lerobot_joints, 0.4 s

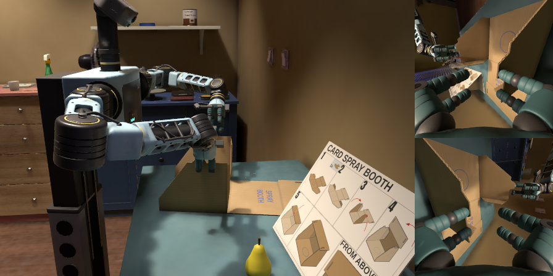R joints 86 77 -96 131 130 -42 -60, 362 -85 202, 1 84 -54, 1 54 84, 41, tips 19 -29 113, 19 28 113, -19 29 113, -19 -29 113. L joints 72 88 -79 122 141 -60 -76, 368 178 211, -3 -84 -55, 2 55 -84, 41, tips 19 29 113, 19 -29 113, -19 -29 113, -19 29 113. Torso joints 780. Base. Camera 446 -1116 552, -8 96 -28, 100 8 -1
{"right_j1.pos": 85.9, "right_j2.pos": 77.5, "right_j3.pos": -95.5, "right_j4.pos": 130.7, "right_j5.pos": 130.4, "right_j6.pos": -42.0, "right_j7.pos": -59.6, "right_grip.pos": 37, "right_thumb_x.pos": 18.6, "right_thumb_y.pos": -29.1, "right_thumb_z.pos": 113.4, "right_index_x.pos": 18.6, "right_index_y.pos": 28.5, "right_index_z.pos": 112.7, "right_middle_x.pos": -18.6, "right_middle_y.pos": 29.2, "right_middle_z.pos": 113.3, "right_ring_x.pos": -18.6, "right_ring_y.pos": -28.7, "right_ring_z.pos": 113.0, "left_j1.pos": 72.4, "left_j2.pos": 88.3, "left_j3.pos": -79.2, "left_j4.pos": 122.4, "left_j5.pos": 140.6, "left_j6.pos": -60.0, "left_j7.pos": -75.8, "left_grip.pos": 37, "left_thumb_x.pos": 18.6, "left_thumb_y.pos": 28.8, "left_thumb_z.pos": 112.9, "left_index_x.pos": 18.6, "left_index_y.pos": -28.7, "left_index_z.pos": 113.0, "left_middle_x.pos": -18.6, "left_middle_y.pos": -28.9, "left_middle_z.pos": 113.0, "left_ring_x.pos": -18.6, "left_ring_y.pos": 28.7, "left_ring_z.pos": 112.9, "t1.pos": 780.0, "forward.pos": 0.0, "left.pos": 0.0, "turn_left.pos": 0.0}

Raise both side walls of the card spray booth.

{"right_j1.pos": 72.8, "right_j2.pos": 62.6, "right_j3.pos": -96.5, "right_j4.pos": 126.3, "right_j5.pos": 138.0, "right_j6.pos": -22.7, "right_j7.pos": -74.2, "right_grip.pos": 37, "right_thumb_x.pos": 18.6, "right_thumb_y.pos": -29.4, "right_thumb_z.pos": 113.7, "right_index_x.pos": 18.6, "right_index_y.pos": 27.8, "right_index_z.pos": 112.2, "right_middle_x.pos": -18.6, "right_middle_y.pos": 28.7, "right_middle_z.pos": 113.0, "right_ring_x.pos": -18.6, "right_ring_y.pos": -29.0, "right_ring_z.pos": 113.1, "left_j1.pos": 66.0, "left_j2.pos": 81.0, "left_j3.pos": -82.2, "left_j4.pos": 124.0, "left_j5.pos": 149.7, "left_j6.pos": -46.8, "left_j7.pos": -85.8, "left_grip.pos": 38, "left_thumb_x.pos": 18.6, "left_thumb_y.pos": 30.4, "left_thumb_z.pos": 113.8, "left_index_x.pos": 18.6, "left_index_y.pos": -29.4, "left_index_z.pos": 113.6, "left_middle_x.pos": -18.6, "left_middle_y.pos": -29.3, "left_middle_z.pos": 113.6, "left_ring_x.pos": -18.6, "left_ring_y.pos": 29.3, "left_ring_z.pos": 113.7, "t1.pos": 780.4, "forward.pos": 0.0, "left.pos": 0.0, "turn_left.pos": 0.0}
